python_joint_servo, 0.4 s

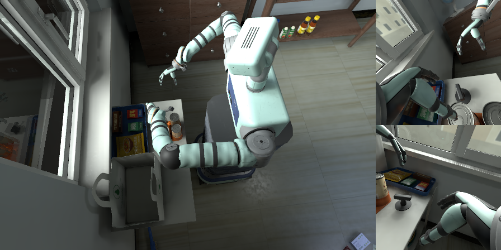R joints -15 68 -12 119 57 -30 59, 361 -329 110, 7 50 -86, 99 -15 0, 75, tips 12 -4 105, 18 83 106, 3 83 106. L joints 98 21 -107 86 76 -20 58, 444 -132 165, -17 -15 -97, -57 82 -3, 75, tips 13 5 105, 18 -83 105, 3 -83 105. Torso joints 257. Base. Camera 341 417 1277, -5 -37 -93, -99 13 0
right.servo_j([-0.265, 1.194, -0.212, 2.082, 1.001, -0.526, 1.025])
right.gripper.move(0.075)
right.move_thumb(0.012, -0.004, 0.105)
right.move_index(0.018, 0.083, 0.106)
right.move_middle(0.003, 0.083, 0.106)
left.servo_j([1.714, 0.368, -1.871, 1.508, 1.323, -0.357, 1.017])
left.gripper.move(0.075)
left.move_thumb(0.013, 0.005, 0.105)
left.move_index(0.018, -0.083, 0.105)
left.move_middle(0.003, -0.083, 0.105)
torso.move(0.257)
base.move(0.000, 0.000, 0.000)

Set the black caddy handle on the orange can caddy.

right.servo_j([-0.264, 1.192, -0.211, 2.084, 1.000, -0.529, 1.027])
right.move_thumb(0.013, -0.005, 0.105)
left.servo_j([1.749, 0.150, -1.906, 1.284, 1.614, -0.368, 0.556])
left.gripper.move(0.076)
